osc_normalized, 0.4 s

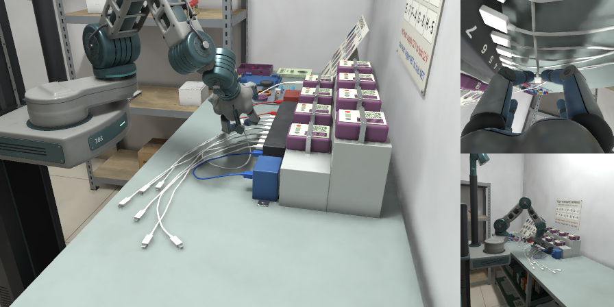R 473 224 876, 0 71 -70, -94 25 25, 77, tips 0 -20 158, 23 0 158, 0 76 158, -77 0 158. Base. Camera 743 -795 1276, -26 86 -44, 96 28 -1

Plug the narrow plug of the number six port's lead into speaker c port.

[-0.049, 0.059, 0.108, -0.048, 0.188, 0.006, 0.04, 0.000, 0.000, 0.000, 0.000, 0.000, 0.000, 0.000, 0.000, 0.000, 0.000, 0.000, 0.000, 0.000, 0.000, 0.000]
